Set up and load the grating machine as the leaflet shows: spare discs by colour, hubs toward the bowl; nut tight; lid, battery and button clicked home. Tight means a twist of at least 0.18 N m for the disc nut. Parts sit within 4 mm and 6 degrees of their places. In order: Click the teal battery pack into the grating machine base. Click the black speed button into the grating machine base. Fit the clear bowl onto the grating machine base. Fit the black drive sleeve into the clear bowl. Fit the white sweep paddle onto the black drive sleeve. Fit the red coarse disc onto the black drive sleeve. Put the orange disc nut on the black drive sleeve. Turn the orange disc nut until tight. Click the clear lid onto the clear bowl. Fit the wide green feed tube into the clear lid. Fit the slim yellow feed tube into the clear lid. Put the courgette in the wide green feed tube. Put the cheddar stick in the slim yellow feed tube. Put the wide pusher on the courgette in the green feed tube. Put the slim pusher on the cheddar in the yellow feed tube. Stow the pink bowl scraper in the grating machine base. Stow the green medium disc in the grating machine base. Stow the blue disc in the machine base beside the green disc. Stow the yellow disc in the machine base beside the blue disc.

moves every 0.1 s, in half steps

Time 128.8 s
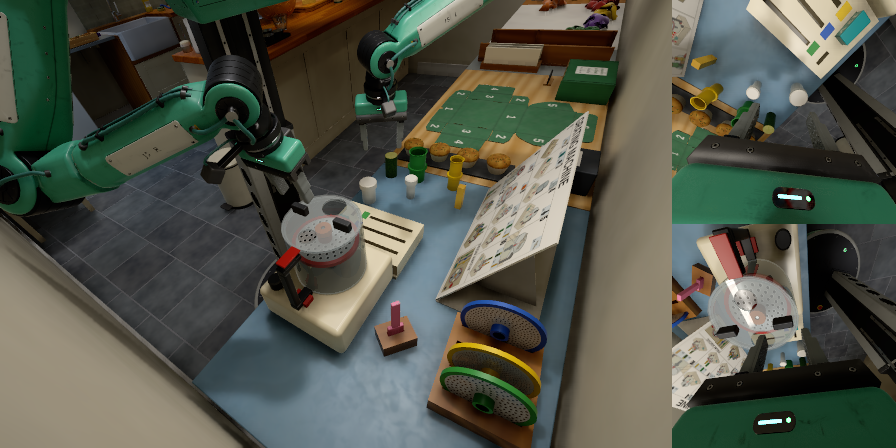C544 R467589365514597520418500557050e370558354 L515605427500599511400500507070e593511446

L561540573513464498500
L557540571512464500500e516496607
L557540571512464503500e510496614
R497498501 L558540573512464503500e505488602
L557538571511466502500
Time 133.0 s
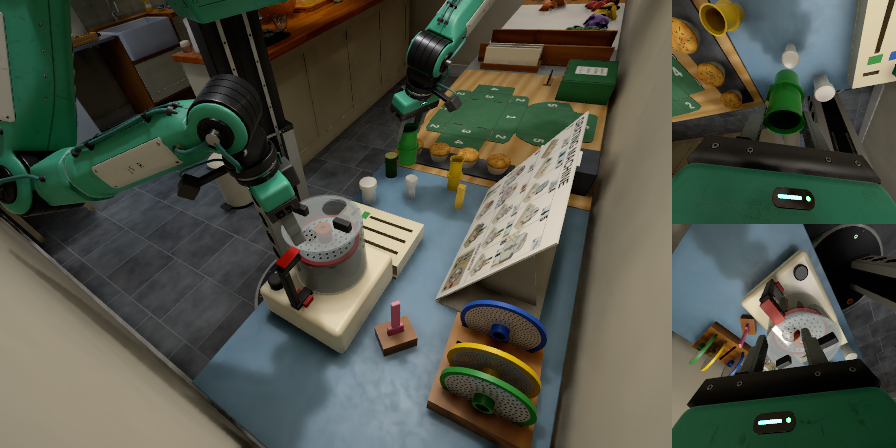C544 R467591342511599506452500588050e371559354 L529606439484595526414499449051e598505478

R496508439495534509500 L443454420500494500500
R495506440496536510500 L445454421500494500500
R495506443496536510500 L444454423500494500500
R497510444497534508500 L444454423500494500500
R498518447497532508500 L445454421500494500500
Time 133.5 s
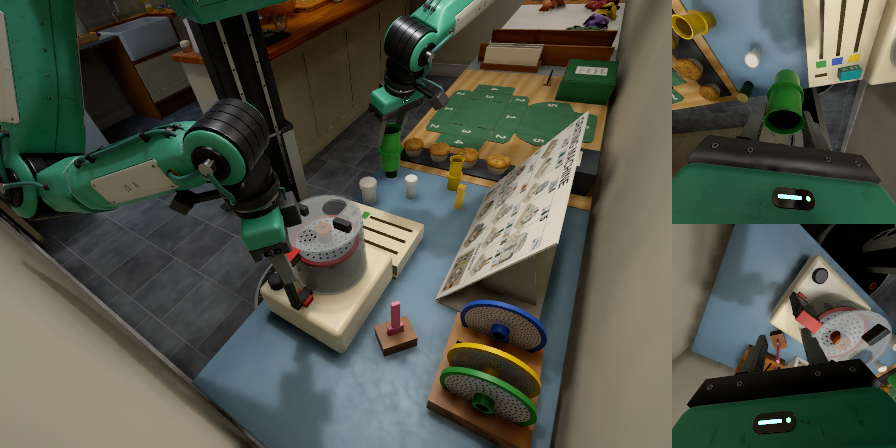C544 R466594326504600501482499598050e376559352 L515594418483595525417500445051e596510457

R495536455497528508500 L446456420500494500500
R497554463499522506500 L445456421500494500500
R498570473498518503500 L445454421e471496409
R498578477498514503500 L445454421499494502500e469492413
R496568483499510502500 L445454421499494502500
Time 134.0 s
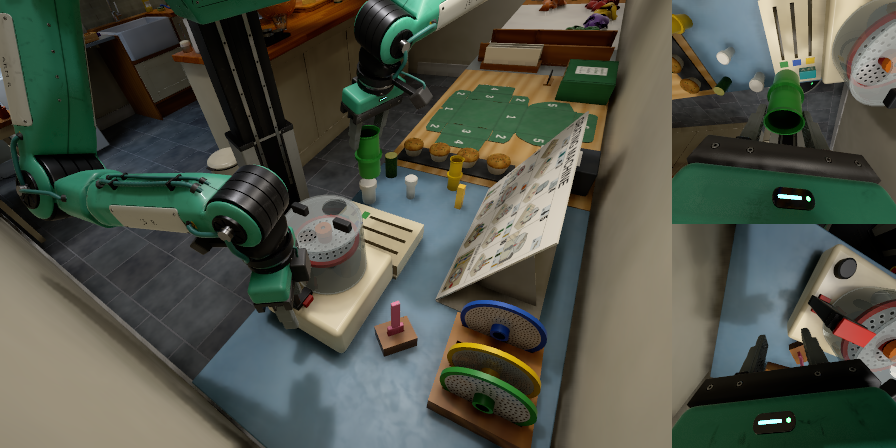C544 R466611317499600500500500600050e380561353 L501583396481595524420500440051e588510433

R498546492499506502500 L446456424500494500500
R499520497 L445458421500494500500
R499506502500502500500 L445464421500494500500
L446478424499494502500
L450490429497494501500
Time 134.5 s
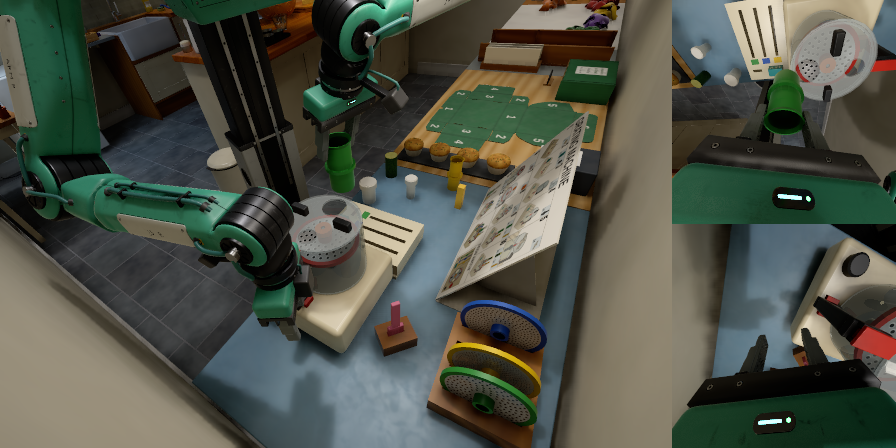C544 R465615316499600500503500600050e381562355 L486574375480595524423500436051e577509413

L463500446498496499500
L474506465
L489504484499498502500
L497500498
hold
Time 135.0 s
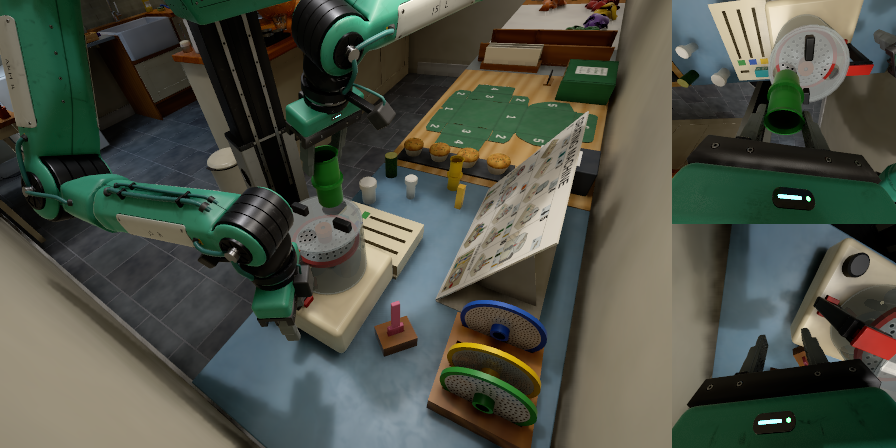C544 R465615316499600500503500600050e381562355 L482575368479595523424499435051e570511406

hold
hold
hold
R501498503 L502500504
R502496504
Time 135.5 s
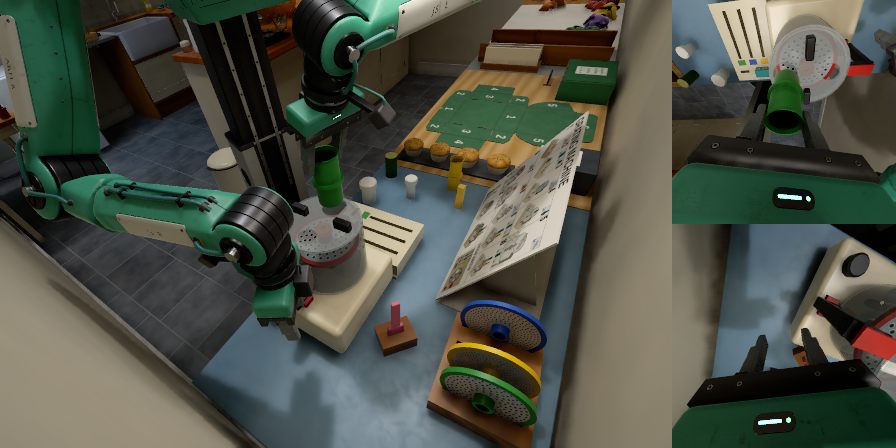C544 R465615316499600500503500600050e381562355 L482575368479595523424499435051e570511407

hold
hold
hold
L501508506
L501516506
L502520504
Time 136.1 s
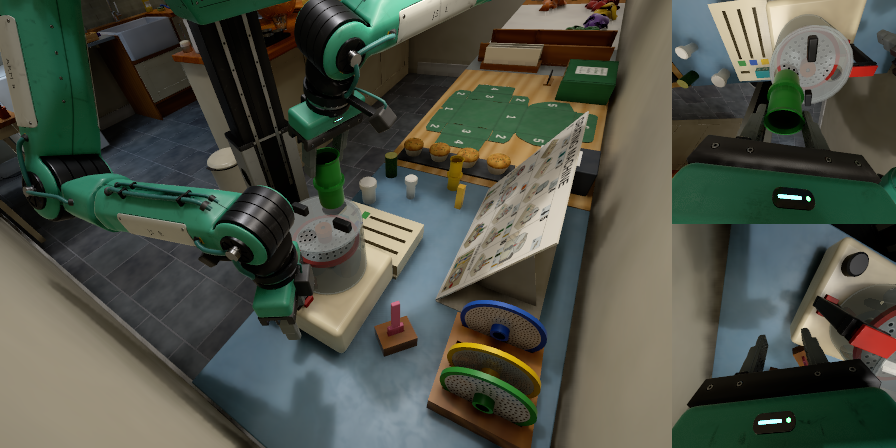C544 R466615316499600500503500600050e381562355 L482577369479595523424499435051e570512407

L502516504
L501514503e497500498
L501516503
L499516502
L500516504
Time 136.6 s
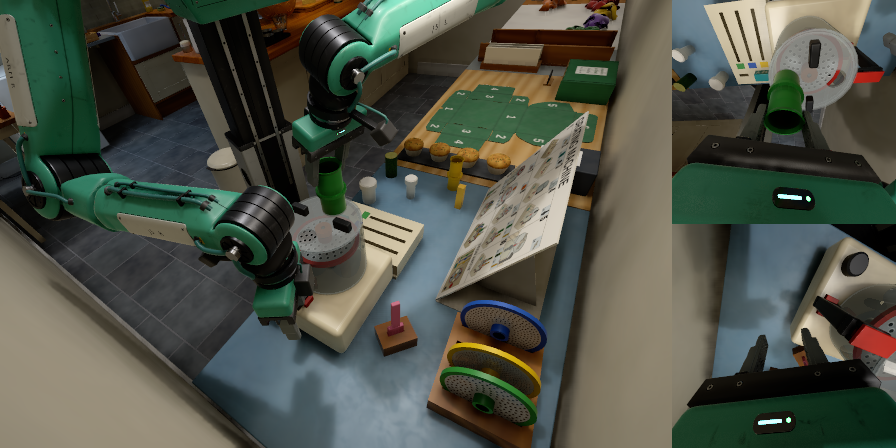C544 R466615316499600500503500600050e381562355 L482582369479595523424499435051e570513407

L501510503
hold
hold
hold
L498516503
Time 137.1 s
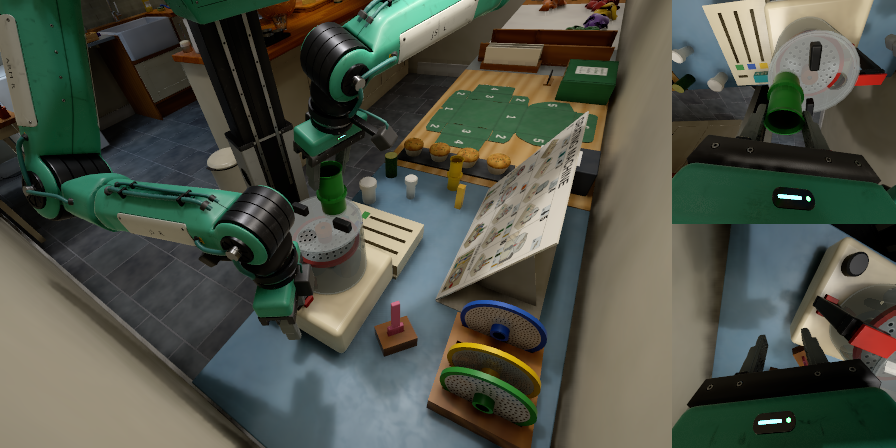C544 R466615316499600500503500600050e381562355 L482584369479595523424499435051e569514408

L498534503
L500540504
L501534503
L501520503
L501506503498500499519
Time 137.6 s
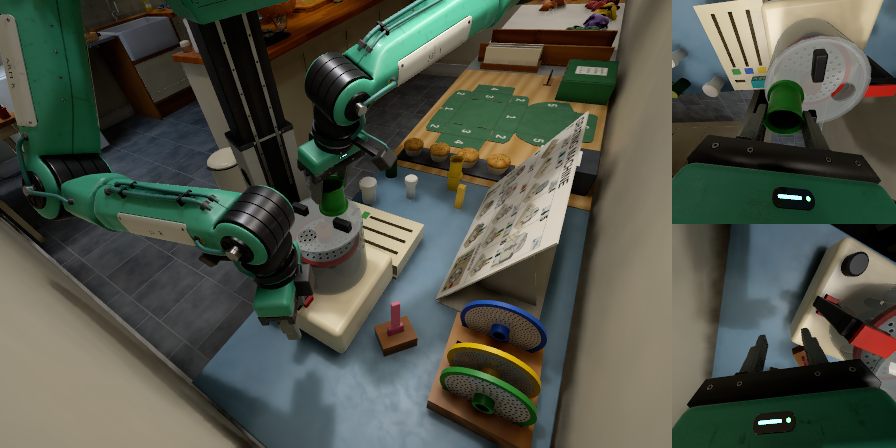C544 R466615316499600500503500600050e381562355 L482592369479595523424499435051e568518409

hold
hold
L502500501500500500500
L502494501
L501472503
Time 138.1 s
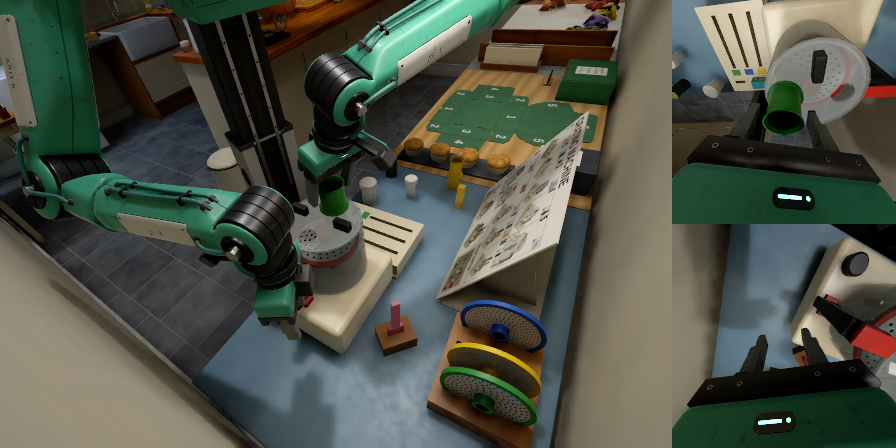C544 R466615316499600500503500600050e381562355 L482591369480595523424499435070e568518409

L501450506
L512440512
L521444523498500499500
L543462541498500496500
L561482557496500495485e556472551
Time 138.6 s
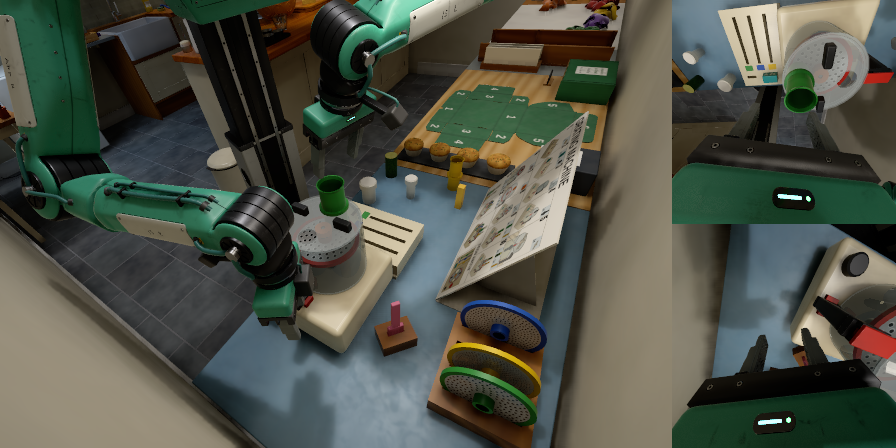C544 R465615316499600500503500600050e381562355 L489579374482596521424500435068e574512412

R501498503 L576502568494498494500
L579518570493498496500
L579534570494500494500
L576542568494500494500
L574546567494500494500
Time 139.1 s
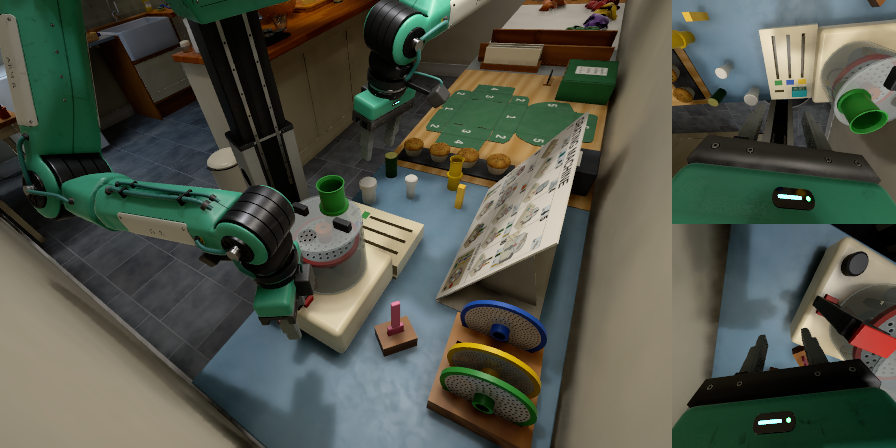C544 R466615316499600500503500600050e381562355 L509587392486598515425499434055e589509433

L574548567494498494500
L572548566494498494500
L572548566494500494500
L575548565494500494500e520486585
L575548565494500494500
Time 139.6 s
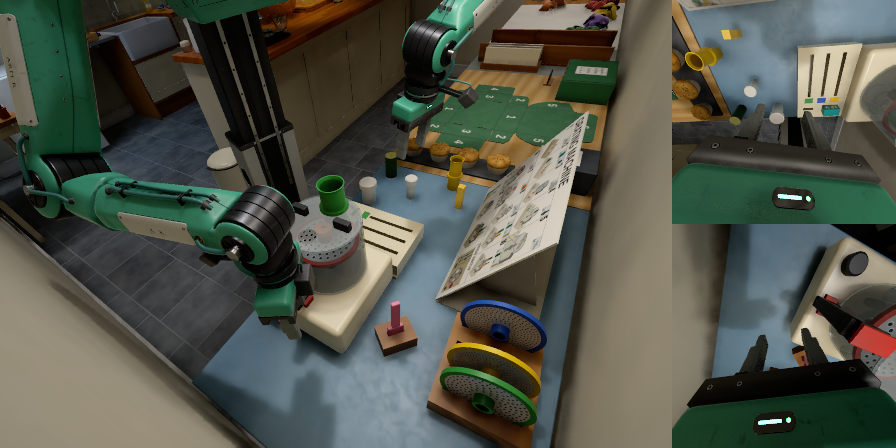C544 R466615317499600500503500600050e381562355 L529600409491599510425500434055e597507458

L573546564494498494500
L573546564494498494500
L573546564494500494500
L573546564493500493500
L572546566494498494500
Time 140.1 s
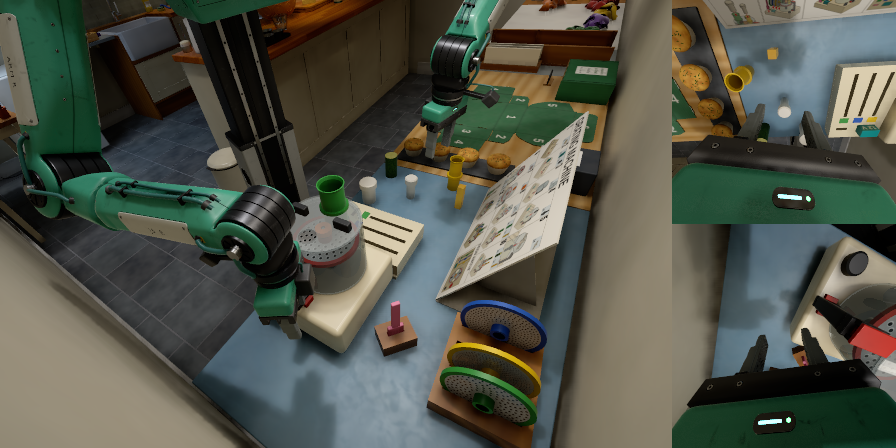C544 R466615317499600500503500600050e381562355 L549613426496600504426500433055e598503481

L572546566494498494500
L569546559494498494500
L562542555494500494500
L546532543496500495500
L530520528
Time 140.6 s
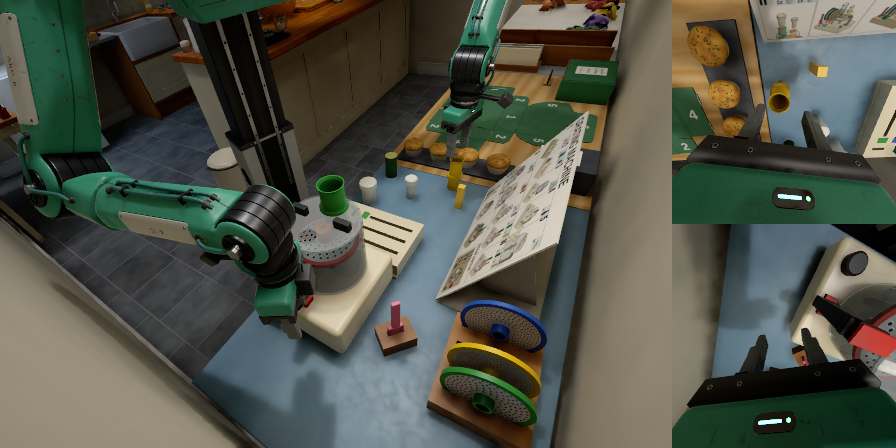C544 R466615317499600500503500600050e381562355 L565623440500600500426500433055e597501495

L515510514
hold
hold
hold
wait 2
L494496499
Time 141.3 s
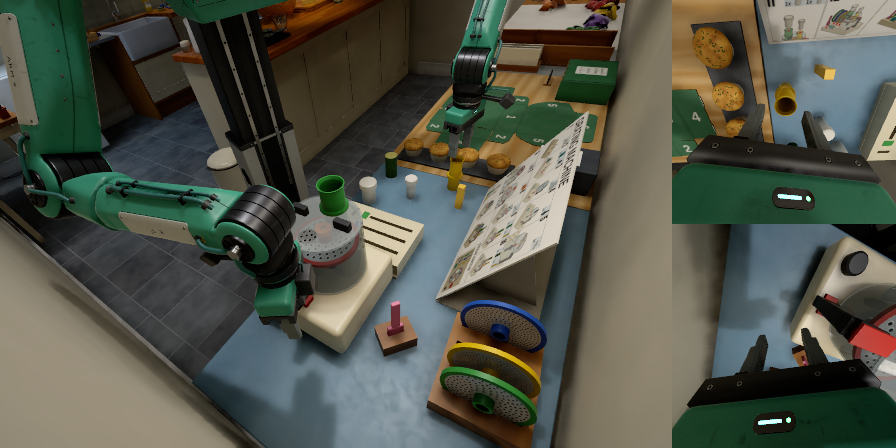C544 R466615317499600500503500600050e382562355 L567624441500600500426500432055e597500496

hold
L497498498
hold
hold
L497514501498500499500e502506485
L497532501
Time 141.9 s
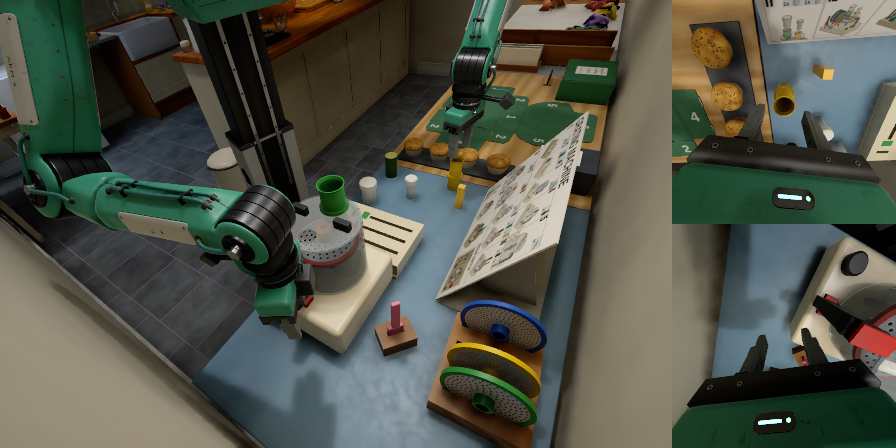C544 R466615317499600500503500600050e381562355 L566625440500600499426500432055e597501495

L497546501
L497550501
L497540501
L497526501
L499512502
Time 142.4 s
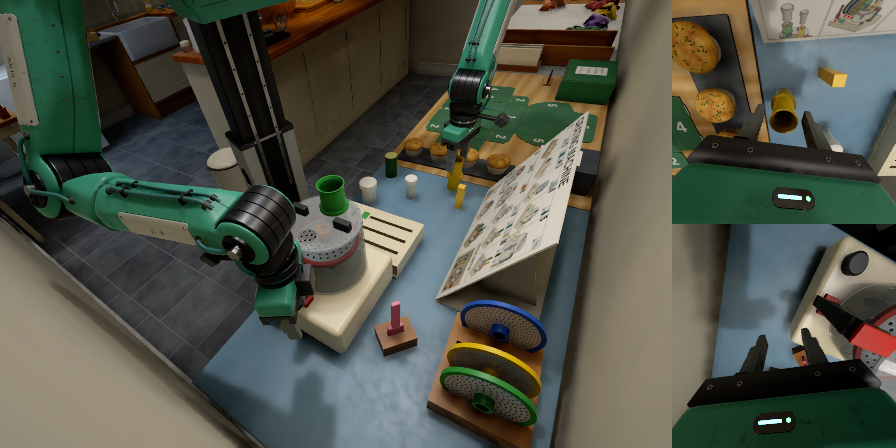C544 R466615316499600500503500600050e381562355 L566636440500600499426500433055e596507489

hold
hold
L497498501500500500460
L497498501500500500460
L497498501500500500460
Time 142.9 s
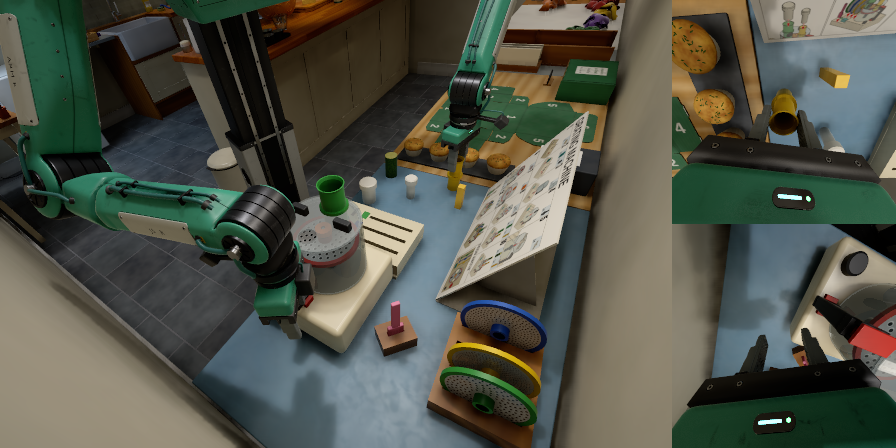C544 R466615317499600500503500600050e381562355 L566637440500600499426500432037e596508489

L497498501500500500490
R501498498 L496494500500500500490
R513500480500504500500 L493474496500498500490
R528500459500506500500 L486452489500492500500
R544500436498510499500 L470438472500484500500
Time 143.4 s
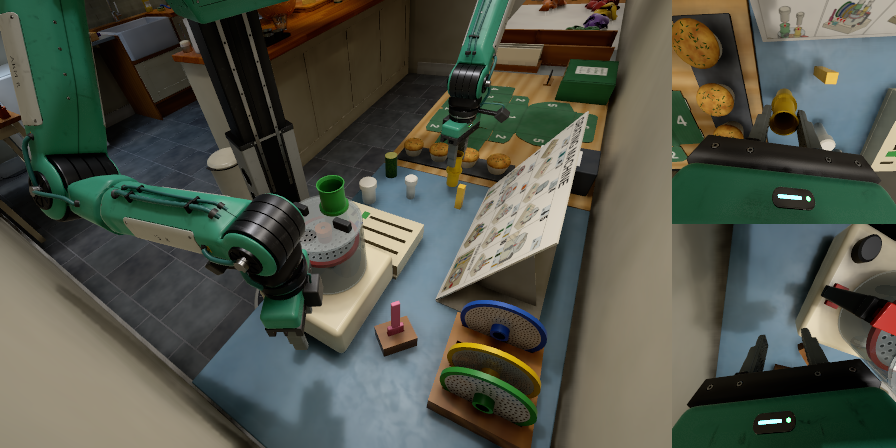C544 R470615311499600500506500600050e386562352 L564630439500600499429500430036e596506491

R556502421498514499500 L452432456500476500500
R559502416500514500500 L440432444500468500500
R554502420500512500500 L434434440500466500500
R540500440498510499500 L430434438500464500500
R526498462498508499500 L432434439500464500500
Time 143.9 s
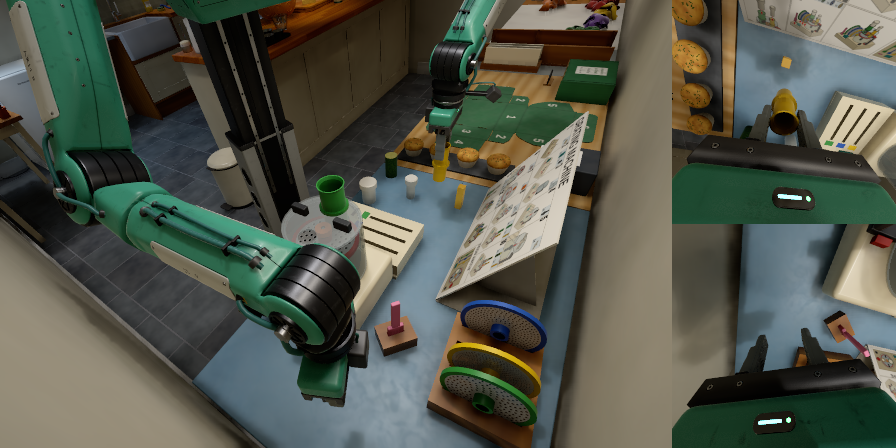C544 R484616292499600500517500599050e405557343 L549613423500600499453500412036e597507486

R511498483 L431436441500466500500e501518442
L431436441500466500500e499518433
L433436437500464500500
R497498501 L433436437500464500500
L432436439500466500500
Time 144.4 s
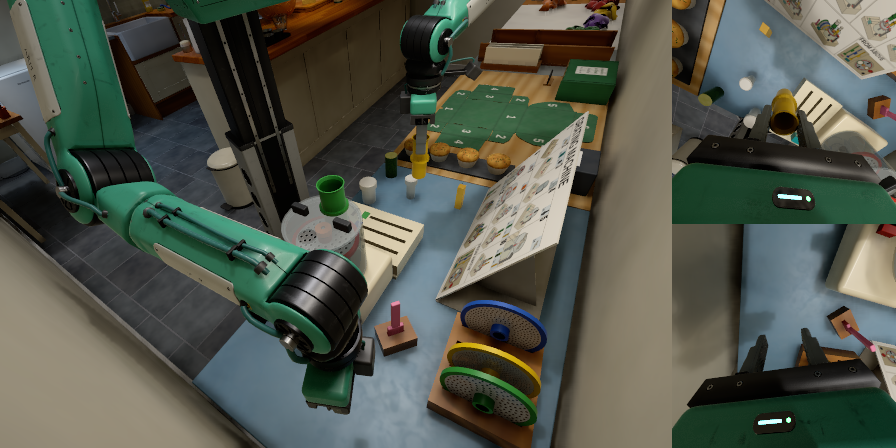C544 R485616290499600500518500598050e408557342 L531596407501600499483500401036e596512470

L432436439500464500500
L432436439500464500500
L435436438500464500500
L435436438500466500500
L432436439500466500500
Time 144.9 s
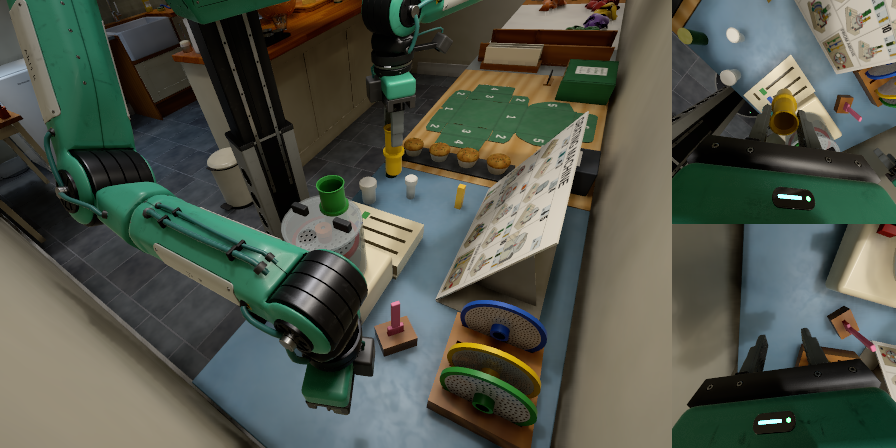C544 R485616290499600500518500598050e408557342 L514579390500600500516500401036e590518447

L432436439500464500500e461506403
L434436440498464499500
L434436440498464499500
L432440439500464500500
L431452436499464502500
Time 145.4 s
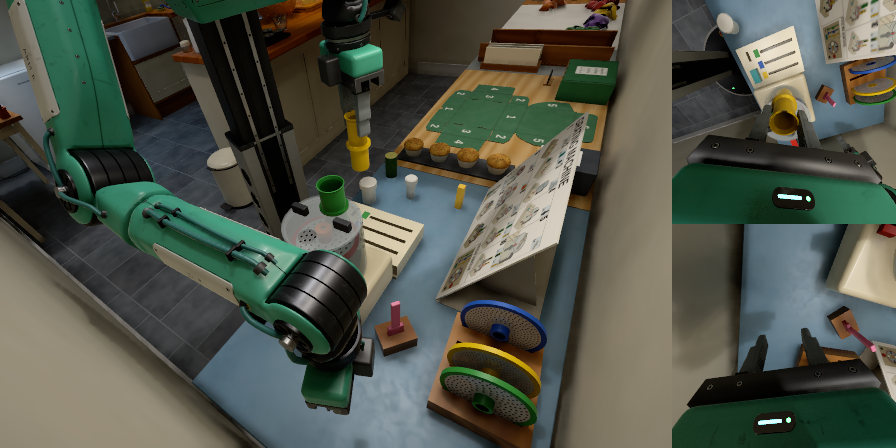C544 R485616290499600500518500598050e408556342 L496563373501600500547500412036e577520422

L431468436499464502500e444488416
L432484439500464500500e444478419
L433496437498464499500e438488429
L437510442497466501500e437508447
L443526448497468501500
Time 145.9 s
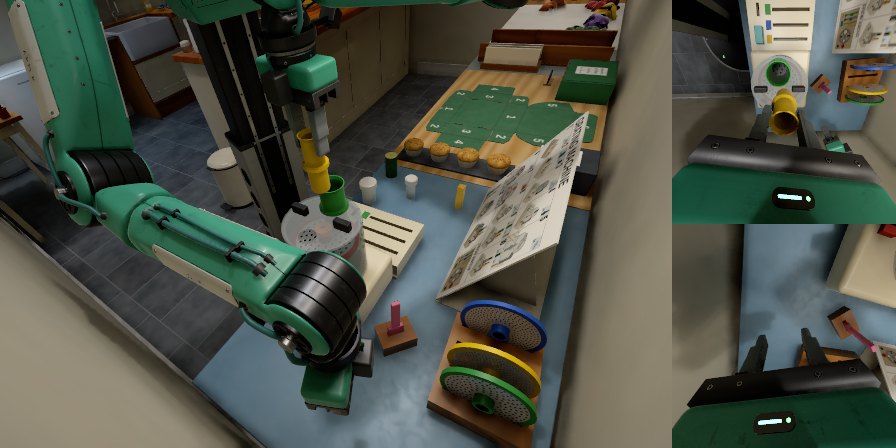C544 R484616290499600500518500598050e408557342 L479562357501600500573500431036e561518402

L451548458499474502500
L460564466500478500500
L474560477500484500500
L485542486497490501500
L493520496
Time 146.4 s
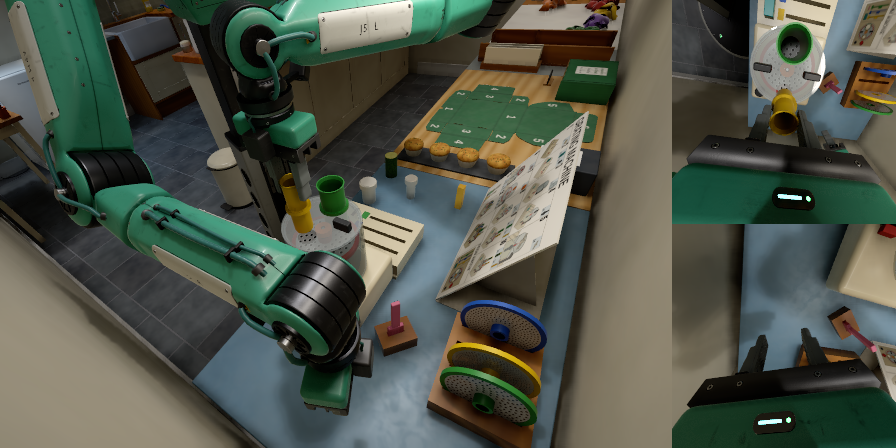C544 R484616290499600500518500598050e408557342 L471575349501600500583500444036e549525399

hold
hold
L501498503
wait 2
L502498504
L504498505
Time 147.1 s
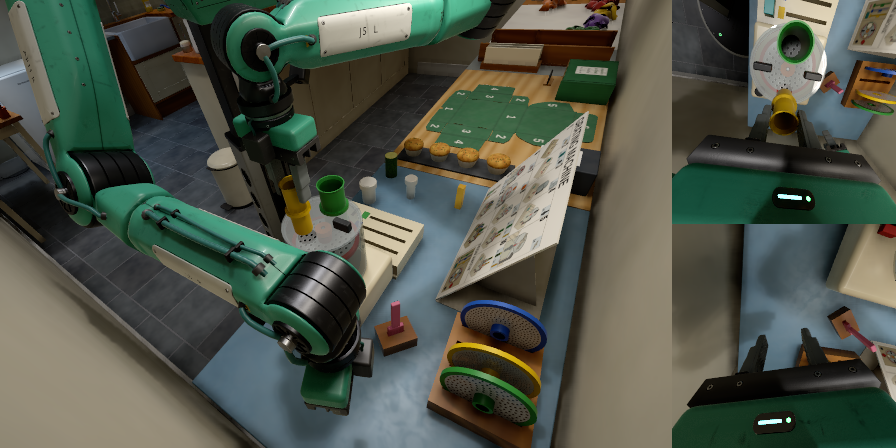C544 R484616290499600500518500598050e408557342 L471576349500600500583500444036e549526399

hold
hold
hold
L501508506502500501500
L501518506
L501522506
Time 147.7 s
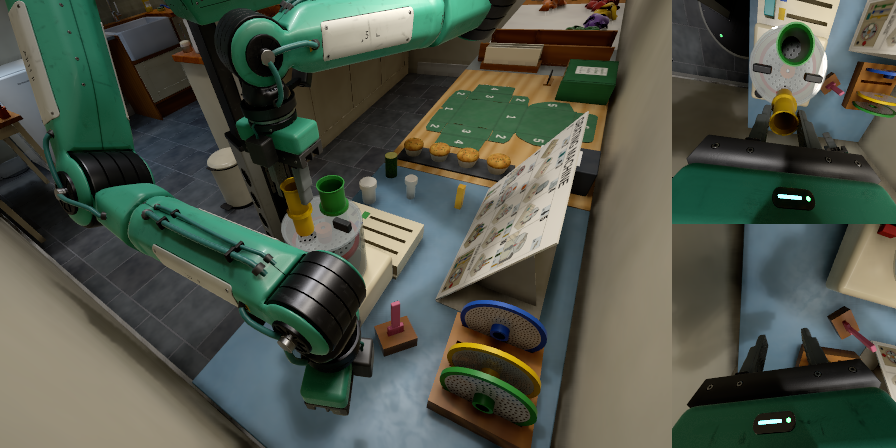C544 R484616290499600500518500598050e408557342 L471578349500600501583500444036e549527400

L500518504
L500516504
L501516503
L501516503
L501516503
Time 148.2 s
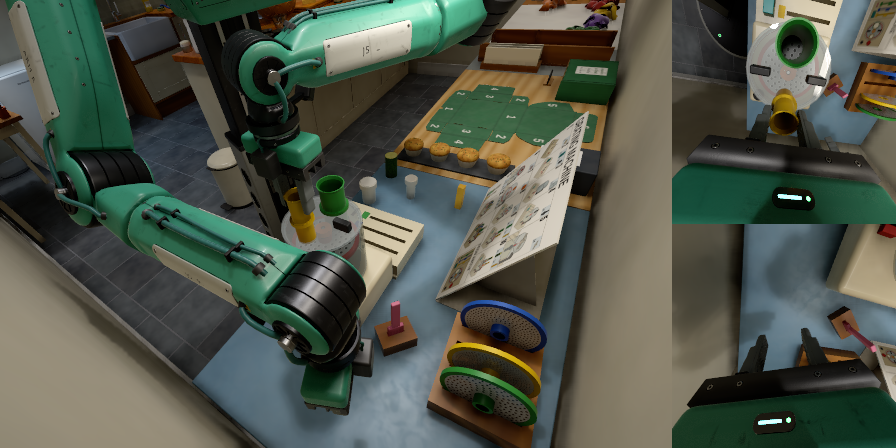C544 R484616290499600500518500598050e408557342 L471583349500600501583500444036e549529401

hold
hold
hold
L501518503
L501536503
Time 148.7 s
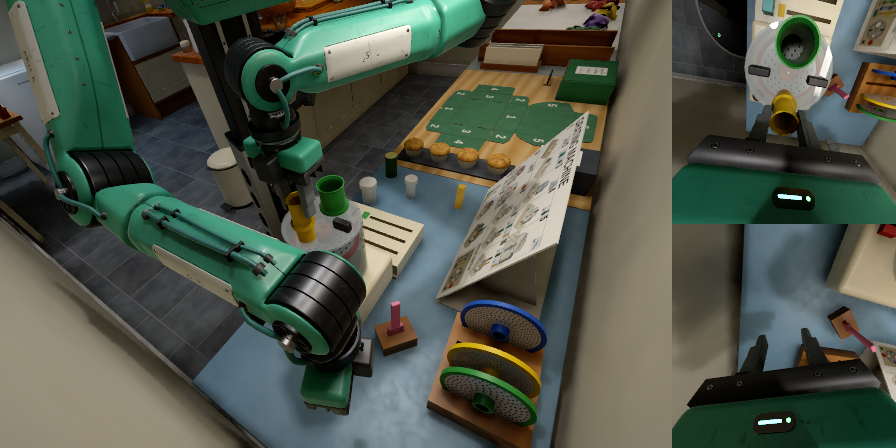C544 R484616290499600500518500598050e408557342 L471585349500600501583500444036e548530401

L500540504
L500532504
L501518503500500500500
L501506503500500500519
hold
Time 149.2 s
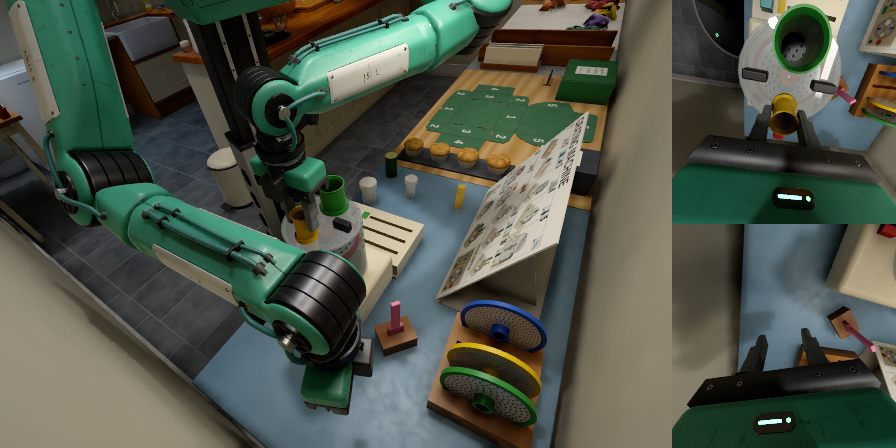C544 R484616290499600500518500598050e408557342 L471592349500600501583501444043e547533403

hold
hold
L501494503
L501472503
L501450506e511476490
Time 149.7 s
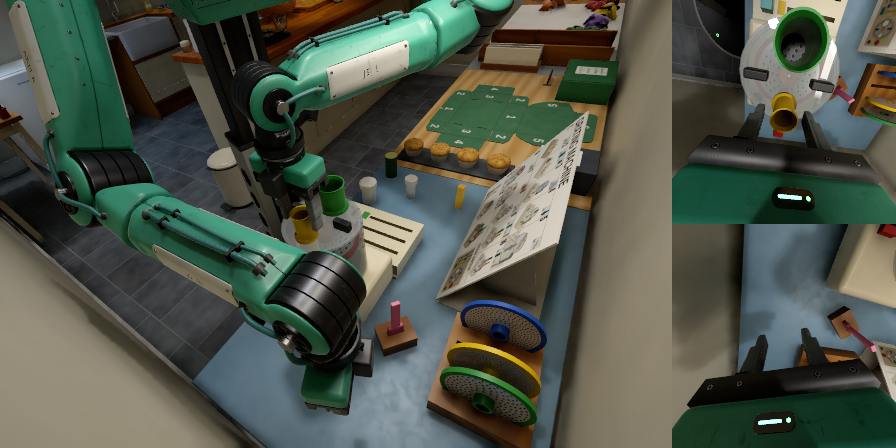C544 R485616290499600500518500598050e408557342 L471589349500600501583501444055e547532402

L506440513e519474493
L512444526e525480501
L522462549e538492519
R501496503 L531476571
L539492590
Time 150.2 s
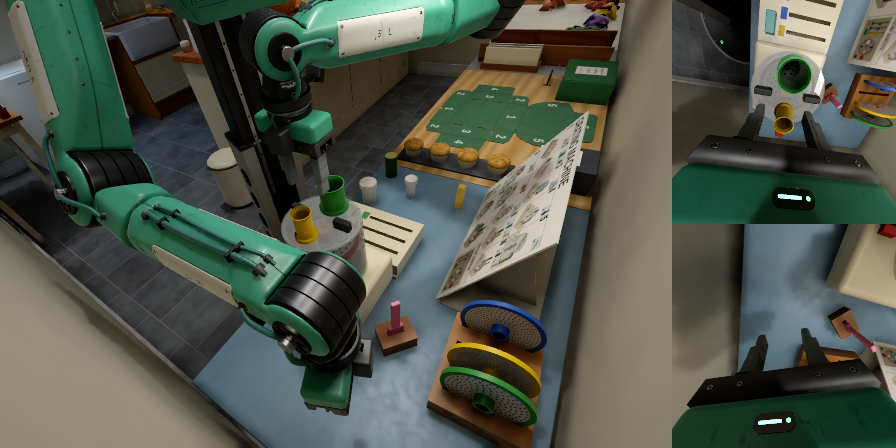C544 R484616290499600500518500598050e408557342 L476579361500600500583500444055e556528405

L542498599500498500500
L544506600
L544512600
L542526596
L539540592
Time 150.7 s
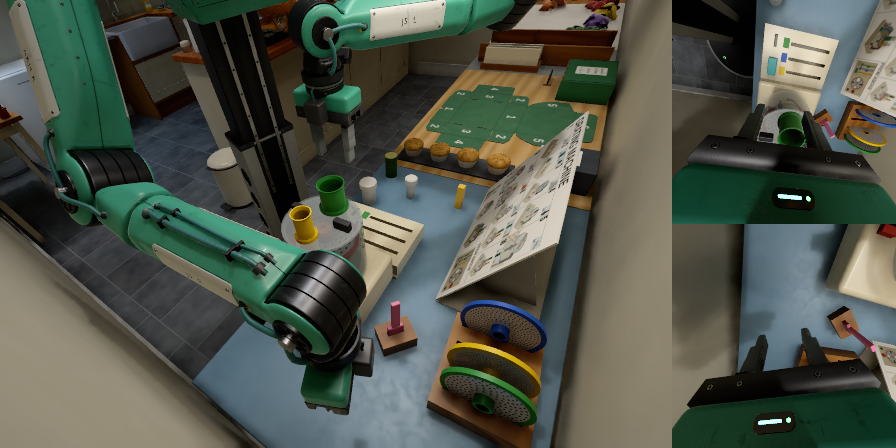C544 R485616290499600500518500598050e408557342 L488583386500600500583500444055e570531424

L539548590
L539550590500498500500e542502585
L539550590
L539550590
L538550587
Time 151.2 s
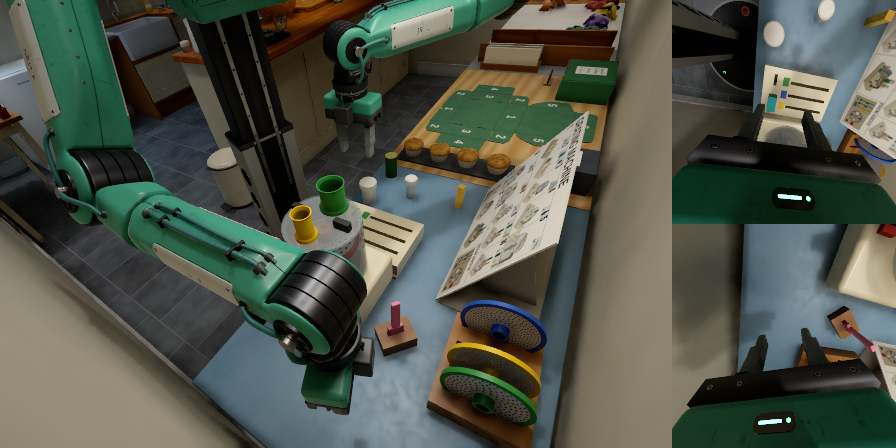C544 R485616290499600500518500598050e408556342 L498597409500600500584500445055e581533447

L538550587
L537550589500498500500
L537550589
L538550587e520476583
L538550587
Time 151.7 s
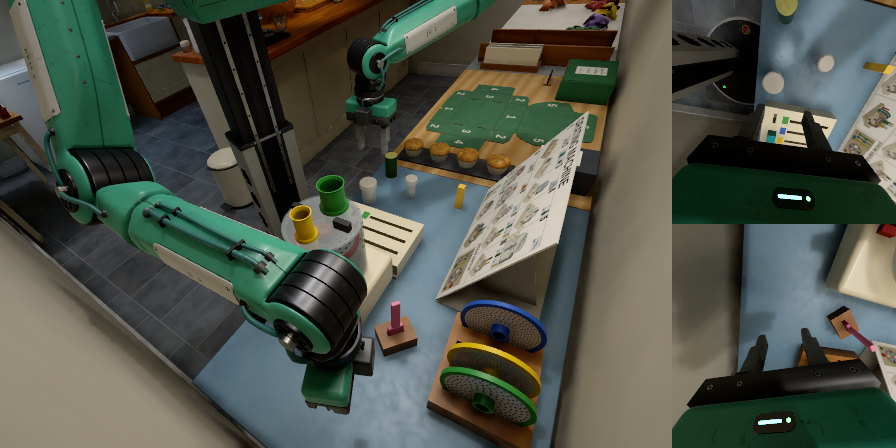C544 R485616290499600500518500598050e408556342 L509610432500600500584500446055e587529472

L538550587
L537550589
L538550587
L536550586500498500500
L534548582e501474552
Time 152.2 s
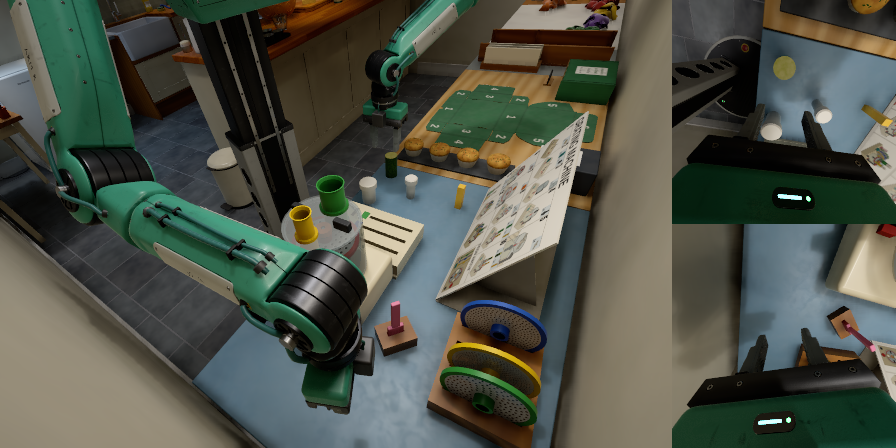C544 R485616290499600500518500598050e408556342 L519624455500600500584500446055e588522493

L531544576e499478539
L525534555
L515522537
L506510518
hold
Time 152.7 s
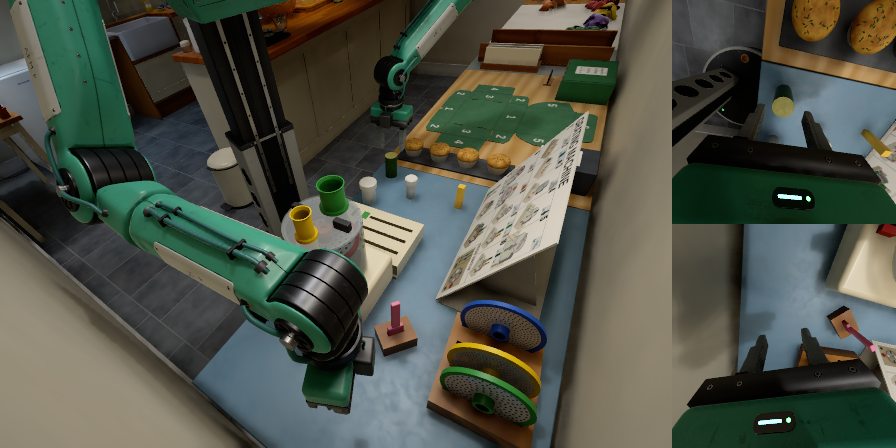C544 R485616290499600500518501598050e408556342 L524631466500600500584500446055e588518500

hold
L497498501
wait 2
L496498500
hold
L496500500
hold
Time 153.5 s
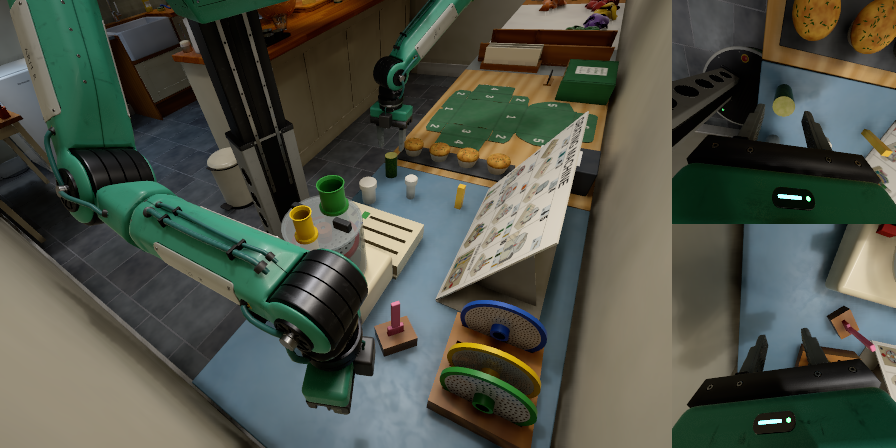C544 R485616290499600500518500598050e408556342 L523631466500600500584500446055e588519500

hold
hold
L497520501
L496540500
L497542498
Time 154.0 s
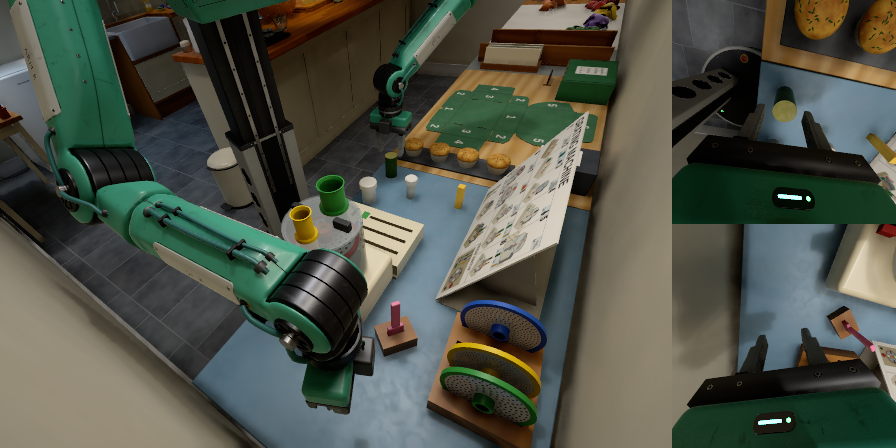C544 R485616290499600500518500598050e408556342 L523636466500600500584500446055e587522499

L498532499
L499518502
L499506502
hold
L497498501499500497497
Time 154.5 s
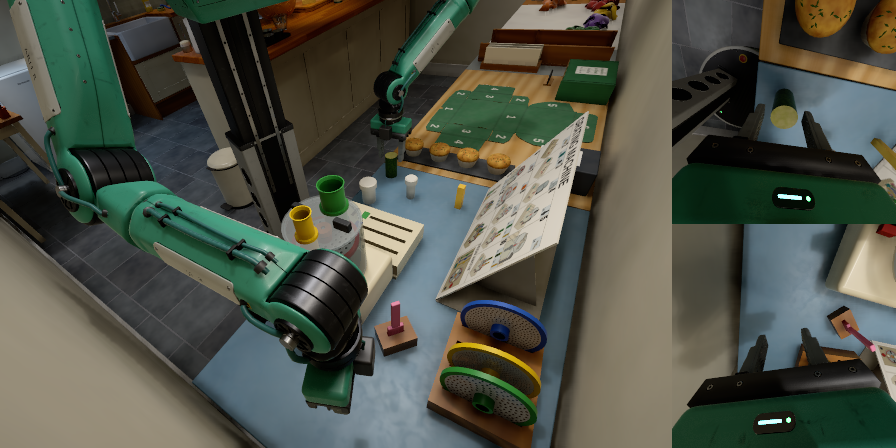C544 R485616290499600500518501598050e408556342 L523640465500600500584500446055e586524497

L497498501499500497496
L497500501500500500500
L500500500500500500497
hold
L497498501500500500497
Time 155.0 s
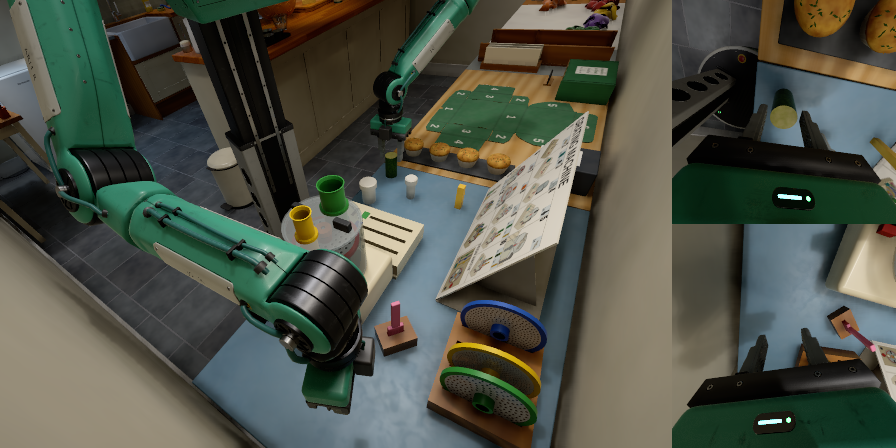C544 R485616290499600500518500598050e408556342 L523640465500600500584500446045e586524497

hold
L497498501500500500497
hold
L499498502500500500497
hold
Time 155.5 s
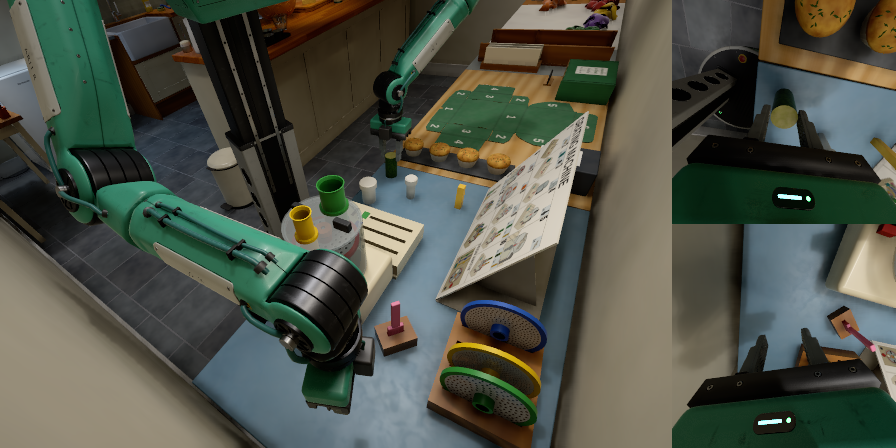C544 R485616290499600500518500598050e408556342 L523640465500600500584500446039e586524497

L497500501500500500497
hold
L497500501500500500497
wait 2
L497496501
L496476495
L492452486e512482496
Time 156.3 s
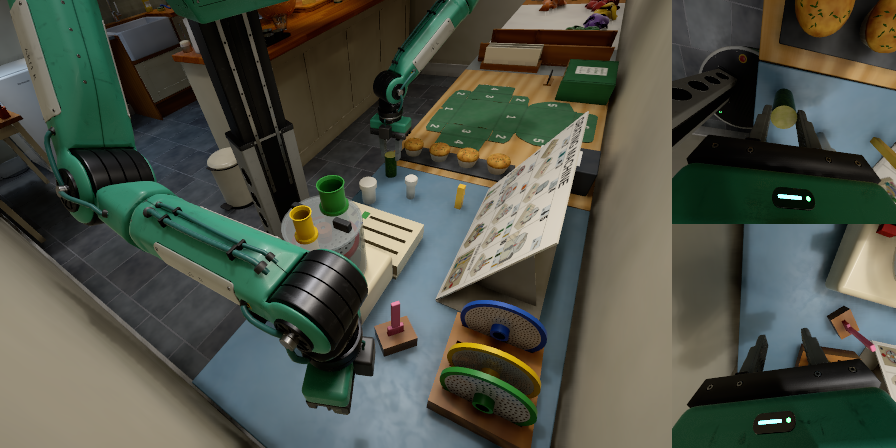C544 R485616290499600500518500598050e408556342 L523638465500600500584500446036e586524498

L483436463
L474428444
L469428429
L467432423
L465434420
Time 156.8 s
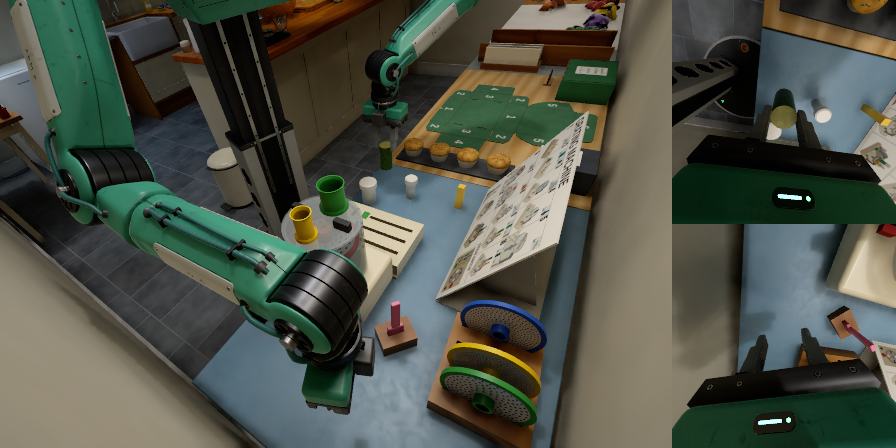C544 R485616290499600500518501598050e408557342 L517621450500600500584500446036e589523491

L464432421500502500500e502516428
L464432421e502514421
L466434422
L466434422
L466434422
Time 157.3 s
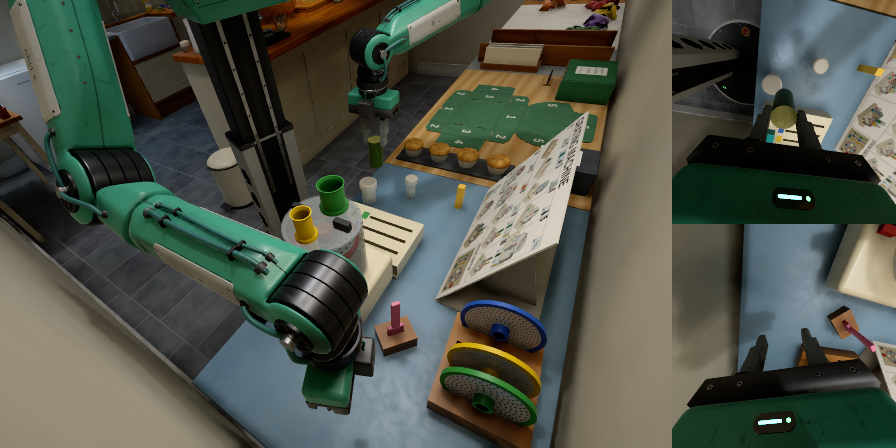C544 R485616290499600500518500598050e408557342 L509603429500600500584500446036e588527471

L464432421500502500500
L467432421
L467434421e483496402
L466434422
L466434422498502499500
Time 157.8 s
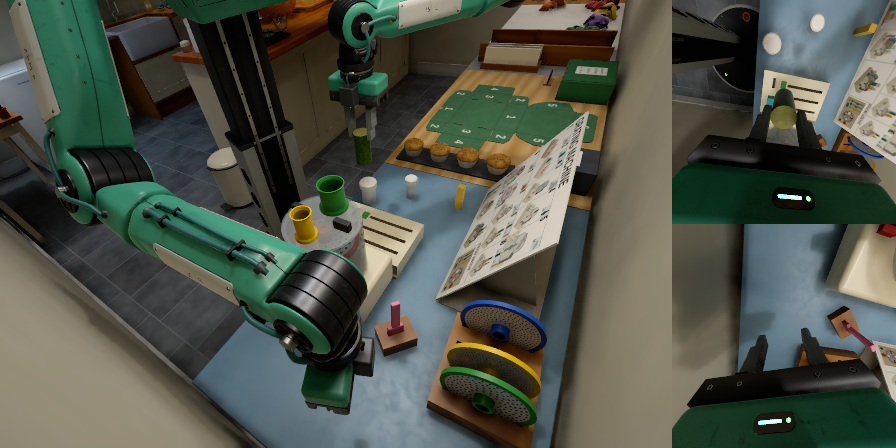C544 R485616290499600500518500598050e408556342 L500586408500600500584500445036e584528447

L466434422
L466434422
L466434422
L467438421
L466446418500502500500
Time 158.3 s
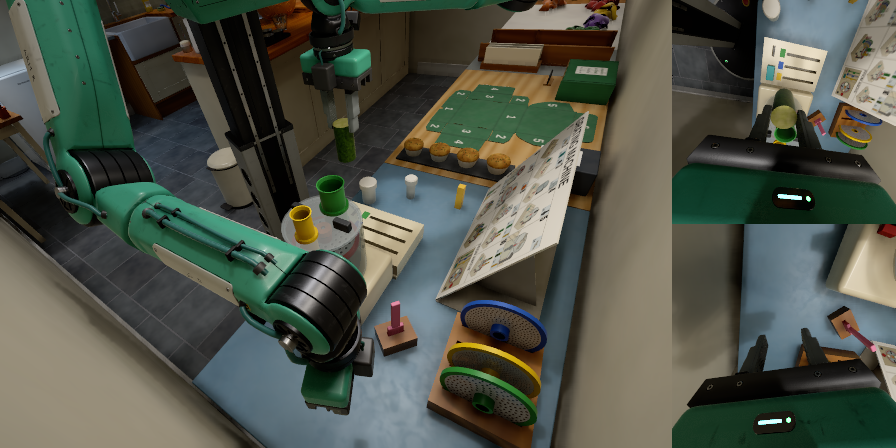C544 R485616290499600500518500598050e408556342 L491569386500600500583500444036e575524423

L464464417
L465484420
L472500438
L482508461
L492506483
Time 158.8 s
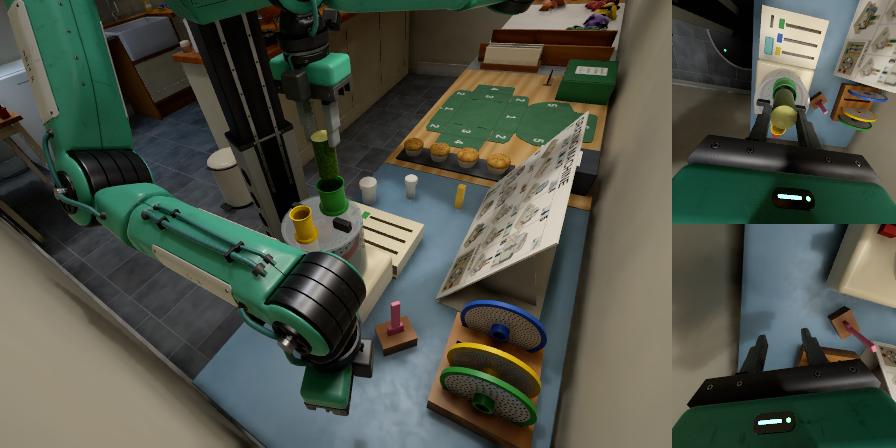C544 R484616290499600500518500598050e408557342 L483565368500600501583500444036e566522409

hold
hold
hold
hold
hold
L501498503
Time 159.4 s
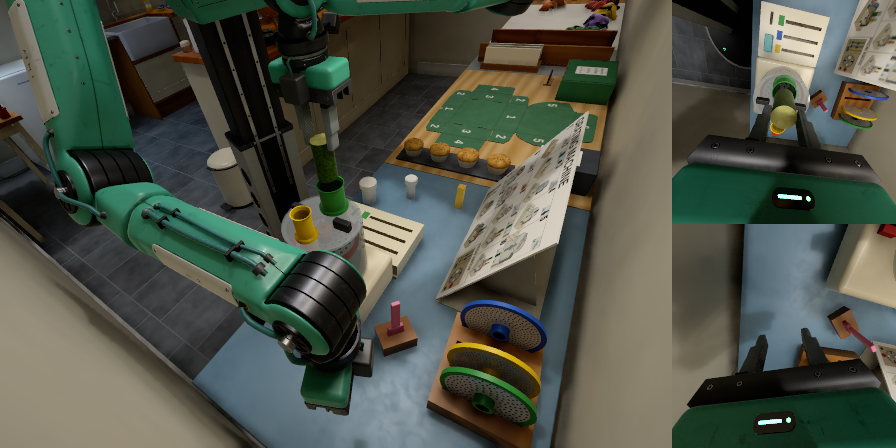C544 R484616290499600500518500598050e408556342 L483565367500600500583500444036e565522409

L502498504
hold
hold
hold
L501512506
L501528506
